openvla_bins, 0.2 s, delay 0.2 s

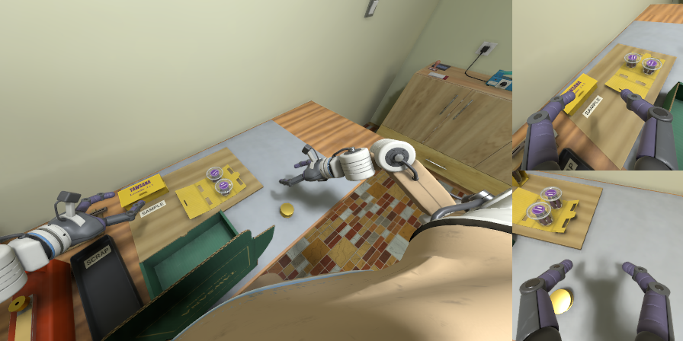R 124 10 627, -53 11 84, 66 -57 49, 77, tips 0 -47 146, 0 46 147. L -352 79 463, 12 -30 95, 96 26 -4, 70, tips 0 43 147, 0 -43 147. Base. Camera 596, 0 -65 -76

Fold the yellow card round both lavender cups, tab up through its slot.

92 133 130 128 120 116 150 128 130 127 128 134 129 137 132 158 115 135 143 141 128 128 128 128 128 128 128 128 128
